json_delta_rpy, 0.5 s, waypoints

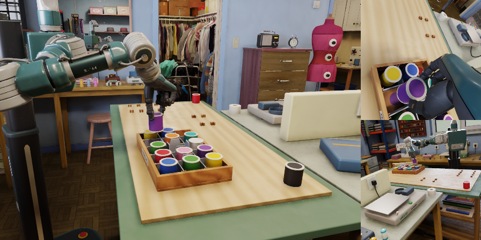R 192 -473 143, 0 0 -100, 93 37 0, 25, tips 16 19 124, 16 73 125, 7 45 62, -11 42 56, -22 42 51. Base. Camera -282 -1132 369, 63 73 -29, 76 -65 1

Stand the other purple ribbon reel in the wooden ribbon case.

{"arm": {"position": {"x": -10.8, "y": 1.5, "z": -7.9}, "rotation": {"roll": 0.1, "pitch": -0.1, "yaw": 0.5}, "grip": 0.11, "thumb": {"thumb_x": 1.0, "thumb_y": 8.0, "thumb_z": -1.0}, "index": {"index_x": 0.0, "index_y": -8.0, "index_z": -1.0}, "middle": {"middle_x": 0.0, "middle_y": 0.1, "middle_z": 0.0}, "ring": {"ring_x": -0.2, "ring_y": 0.3, "ring_z": -0.4}, "little": {"little_x": 0.6, "little_y": -0.7, "little_z": 0.1}}}
